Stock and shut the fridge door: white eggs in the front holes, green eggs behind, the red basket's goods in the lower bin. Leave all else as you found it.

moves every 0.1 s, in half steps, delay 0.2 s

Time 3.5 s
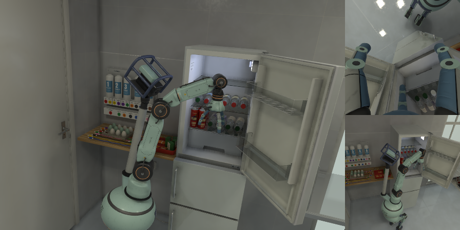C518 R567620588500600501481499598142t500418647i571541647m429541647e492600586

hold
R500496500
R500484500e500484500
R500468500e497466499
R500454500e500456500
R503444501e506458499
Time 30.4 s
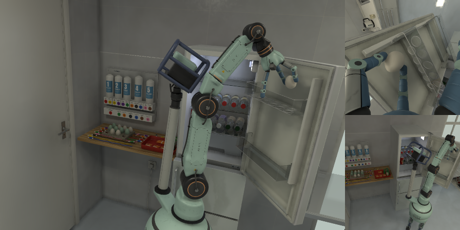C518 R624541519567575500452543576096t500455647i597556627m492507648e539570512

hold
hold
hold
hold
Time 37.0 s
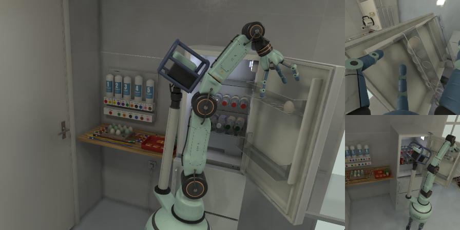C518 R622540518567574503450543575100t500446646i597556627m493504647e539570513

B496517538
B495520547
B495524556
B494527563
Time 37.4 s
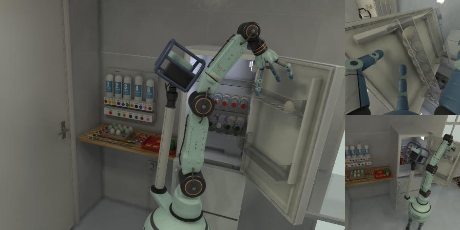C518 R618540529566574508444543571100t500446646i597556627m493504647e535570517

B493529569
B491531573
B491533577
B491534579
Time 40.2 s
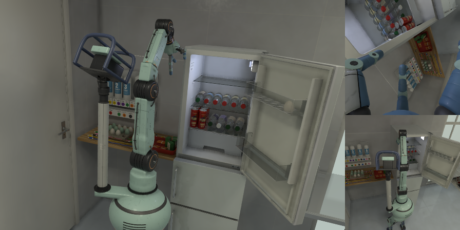C518 R505540640529574561410543491100t500446646i597556627m493504647e470570565

B544536533
B540533530
B537530527
B532525523
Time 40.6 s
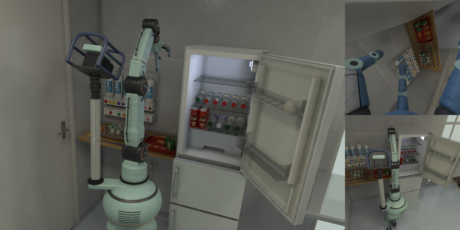C518 R481540664523574563411543482100t500446646i597556627m493504647e455570585

B526520519
B519514514
B511509509
hold
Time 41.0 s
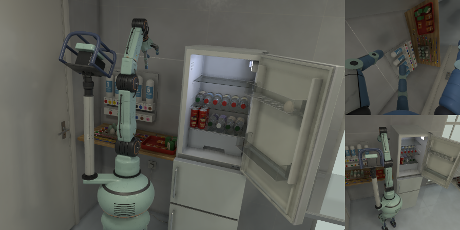C518 R462540681518574564413543475100t500446646i597556627m493504647e441570600

hold
hold
hold
hold
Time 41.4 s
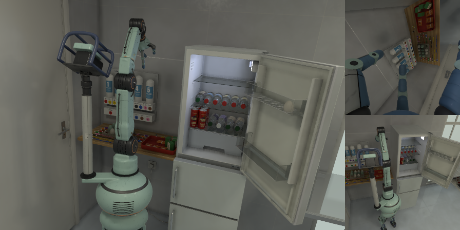C518 R459540682517574565413543474100t500446646i597556627m493504647e440570601

hold
hold
hold
hold
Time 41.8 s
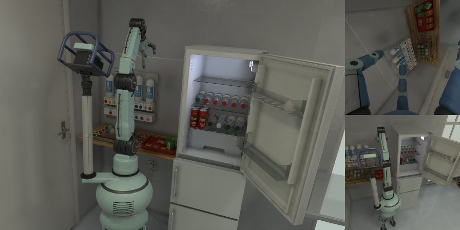C518 R460540682517574565413543474100t500446646i597556627m493504647e440570601

R497504503
R490522514498498501500
R479544526496498501500
R469566535494498500500
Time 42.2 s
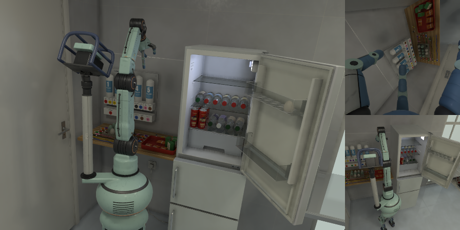C518 R459541682517574565413543474100t500446646i597556627m493504647e440570599

R464578543494496500500
R462582546494496502500
R461586548494496502500
R461584548494494502500
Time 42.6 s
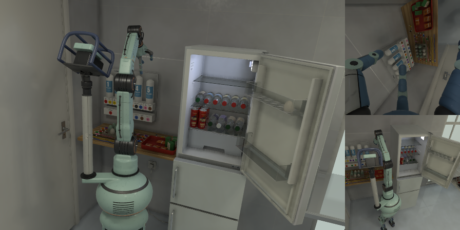C518 R453553689516577562414541471100t500446646i597556627m493504647e441570593

R461584548494494500500
R461584548492496501500
R460584546492496502500
R461586548494496502500
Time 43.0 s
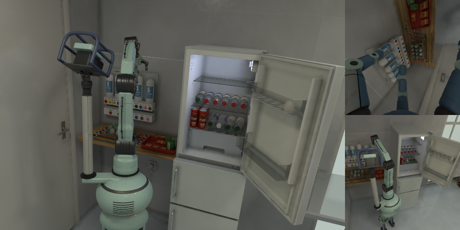C518 R445572699513580559415539466100t500446646i597556627m493504647e443570591

R461584548494496502500
R460584546492496502500
R460584546492494502500
R461584548494494502500
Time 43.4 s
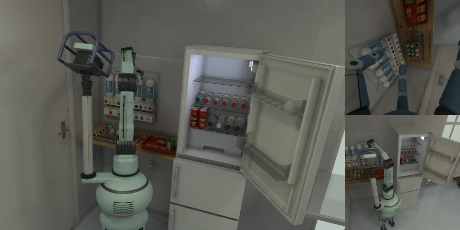C518 R436591710511583555415537462100t500446646i597556627m493504647e443570596

R461586548494496502500
R461586548494496500500
R461584548494496500500
R461586548494496502500
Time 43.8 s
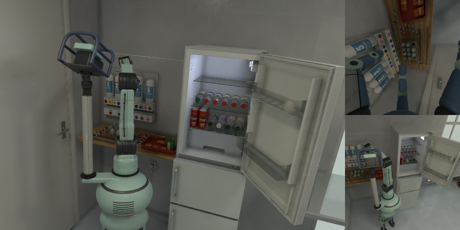C518 R427609720508586551416534457100t500446646i597556627m493504647e442570605

R461586548494496502500
R461586548492496502500
R458586547492494502500
R458586547494494502500
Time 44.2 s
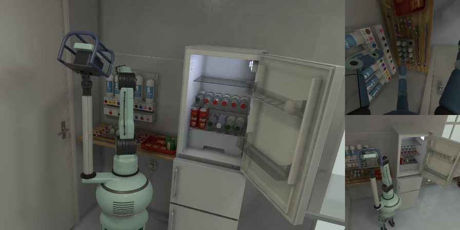C518 R418630731507589546417531453100t500446646i597556627m493504647e437573621

R461584548494496502500
R461586548494496502500
R461586548494496502500
R461584548494496502500
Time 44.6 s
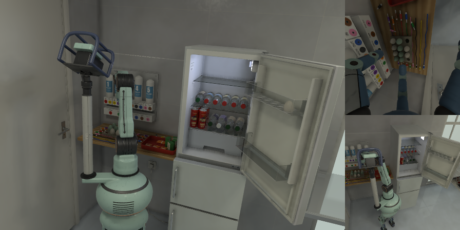C518 R410647740505591541419527449100t500446646i597556627m493504647e433577633

R461586548494496502500
R461586548494496502500
R462586546494496502500
R460586546494496502500
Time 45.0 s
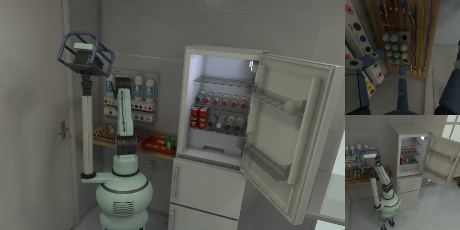C518 R401665751503593537420524445100t500446646i597556627m493504647e427586648

R460584546494496502500
R462582546494496502500
R465576543496496501500
R473562534496496501500
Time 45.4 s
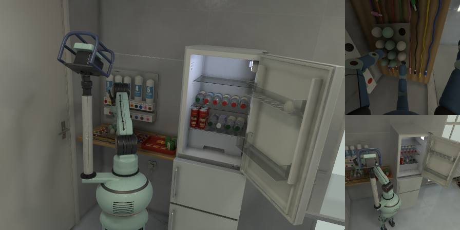C518 R393684761501595532421520442100t500446646i597556627m493504647e421599663

R480544523
R489522512
R497506503
R500500500500500500500
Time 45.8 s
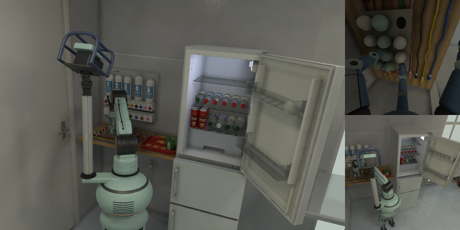C518 R387698768500596529423518439100t500446646i597556627m493504647e417612673

hold
hold
R509520503
R516542505
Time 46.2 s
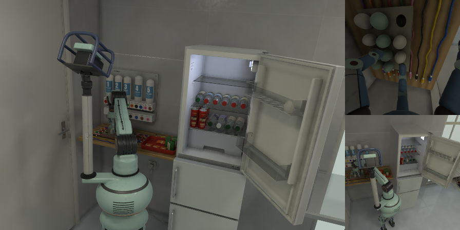C518 R386699769500596529423518439100t500446646i597556627m493504647e416613673

R519554506
R514550504500502500500
R507546502
R503544501
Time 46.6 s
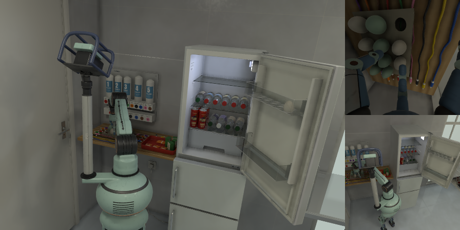C518 R389706770500596529423518439100t500446646i597556627m493504647e417616675

R502538499
R502532499
R503522501
R503514503
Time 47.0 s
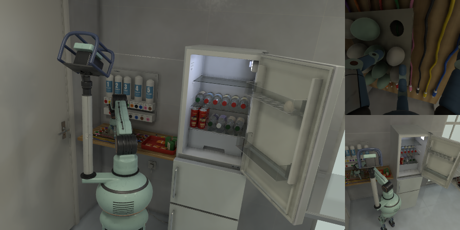C518 R390715770500596528422518440100t500446646i597556627m493504647e417620677

R503508503
Rm500498499
Rm499497499
Rm499496499
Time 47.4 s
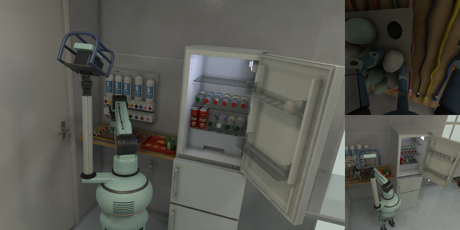C518 R390719770500596529422518440100t500446646i597556627m493505647e417622678

Rm499495499
Rt500510500m499495500
hold
Rm500496500
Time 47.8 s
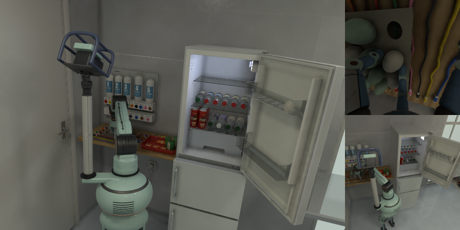C518 R390719770500596529422518440100t500445646i597556627m493504646e417622678

Rt500510499m502495499
Rt500512499m503494499
Rt500513499m504494498
Rm504493496
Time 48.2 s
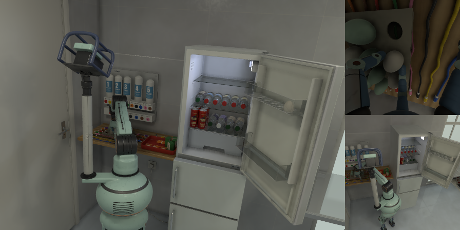C518 R390719770500596529422518440097t500452647i597556627m492505648e417622678

Rt500513498m503492496
hold
hold
R497490499
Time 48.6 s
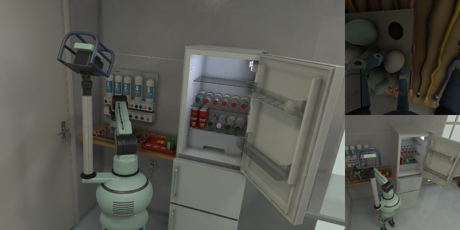C518 R391719771500596529422518440096t500454647i597556627m492506648e417622678

R497474499
R498456501
R500440500
R502422499
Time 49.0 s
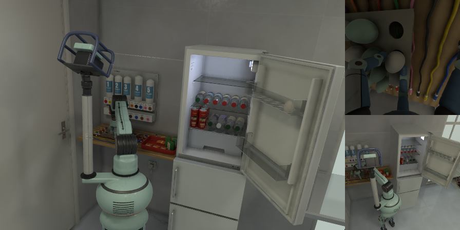C518 R390716770500596529422518440096t500456647i597556627m492508648e417620678

R503408495
R508400487502500499500
R518398477504502501500
R527402466504504501500
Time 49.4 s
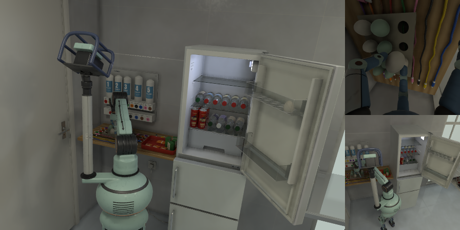C518 R391700770500596529422518440096t500456647i597556627m492508648e418614674

R534408455504504501500
R536410450506504498500
R538412448506504498500
R538414448506504500500
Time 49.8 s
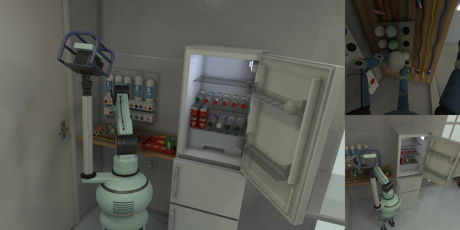C518 R396679763500595532421520442096t500456647i597556627m492508648e423599663

R540414449506504500500
R540414449506504500500
R538414450506506498500
R538412448506506498500
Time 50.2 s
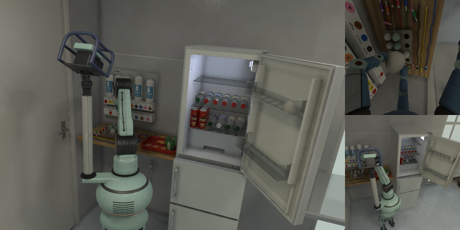C518 R404660752501593538419523446096t500456647i597556627m492508648e429585647

R538412448506504500500
R538414448506504500500
R538414450506504500500
R538412450506504498500
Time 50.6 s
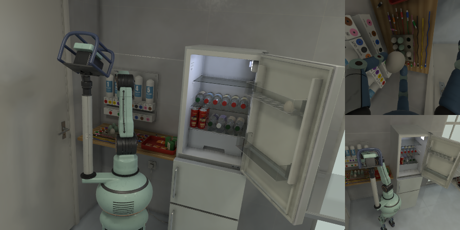C518 R413641741503591542417526450096t500456647i597556627m492508648e435576631

R538412450506504498500
R538414450506506500500
R540414447506506500500
R538414448506504500500
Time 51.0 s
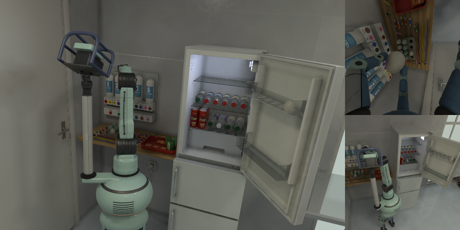C518 R421622730504588547416529454096t500456647i597556627m492508648e439572616

R538412448506504500500
R538412450506504500500
R538412450508506498500
R540414449508506498500
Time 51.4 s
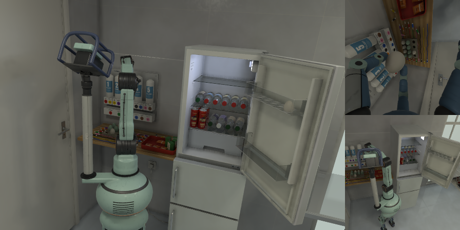C518 R431601718505585552414530459096t500456647i597556627m492508648e442570601

R538414448506504500500
R538414450506504500500
R538414450506504500500
R538414450506506500500
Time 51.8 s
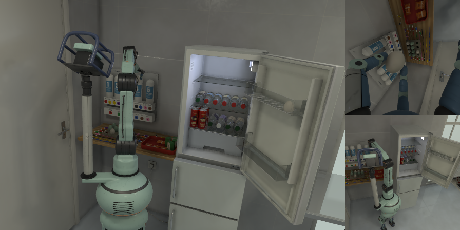C518 R439584708507583556413533463096t500456647i597556627m492508648e443570595

R538414448506506500500
R540414449508504498500
R538416450508504498500
R536418450506506500500
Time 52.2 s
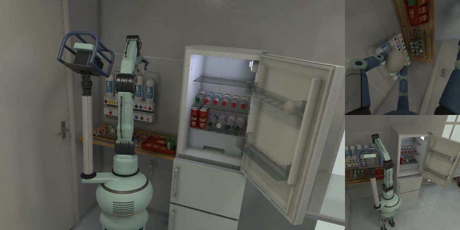C518 R447565697509580560412534468096t500456647i597556627m492508648e442570592

R536422455506504500500
R529438465504504501500
R521456474504504499500
R511476488
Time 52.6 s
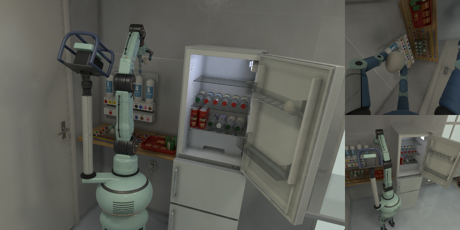C518 R455547686511576564411536472096t500456647i597556627m492508648e440570596

R504492494500500500500
hold
hold
hold
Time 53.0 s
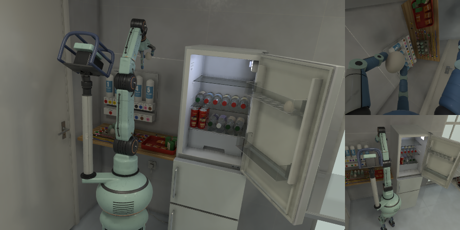C518 R458541683512575565411537474096t500456647i597556627m492508648e440570601

B496497496
B489492489
B480486481
B472481474
B465476468
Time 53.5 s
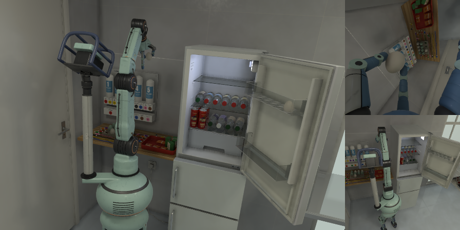C518 R460541682513575564410537475096t500456647i597556627m492508648e442570600

B459472462
B454469458
B451468455
B449466453
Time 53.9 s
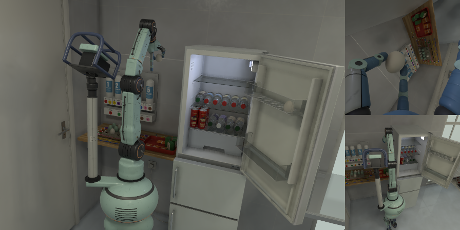C518 R479541666519575563408537484096t500456647i597556627m492508648e453570586

B450467453
B450467453
B452468455
B456470459
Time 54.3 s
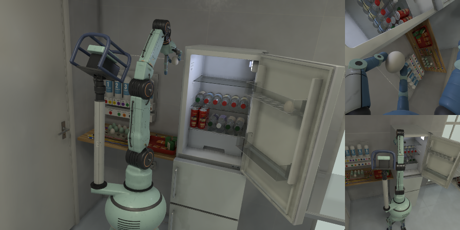C518 R505541639527575560407537497096t500456647i597556627m492508648e467570565

B461474463
B467478469
B474483476
B483488484
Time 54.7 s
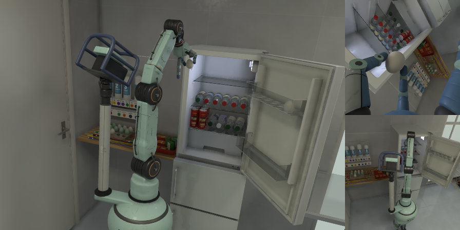C518 R524541613535575556407537508096t500456647i597556627m492508648e477570544

B491494492
B498497495
B502496492
B504491483
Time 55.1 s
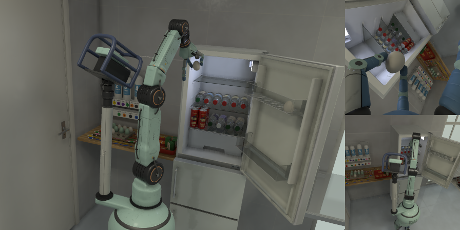C518 R531541601538575554408537513096t500456647i597556627m492508648e481570535

B505485473
R507500499 B505480464
B506475456
B507471449
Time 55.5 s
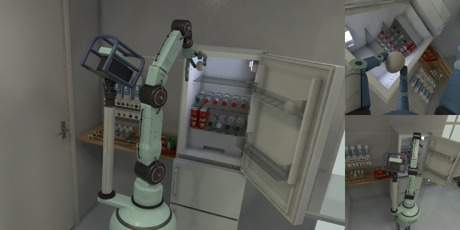C518 R537541600540575552409537518096t500456647i597556627m492508648e485570535

B509468443
B509466437
B509464434
B509463432
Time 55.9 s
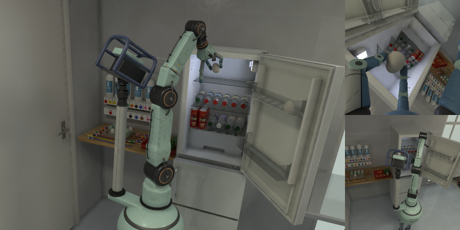C518 R562541588549575545413537533096t500456647i597556627m492508648e501570533

B510462431
B510462432
B510463433
B509465436
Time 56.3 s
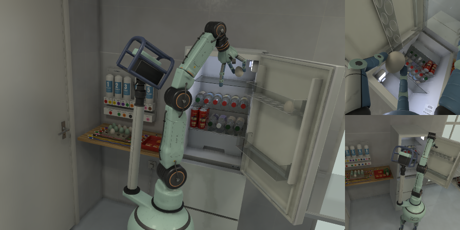C518 R585541572556575535420537548096t500456647i597556627m492508648e514570530

B508468440
B508470445
B507474452
B506477459
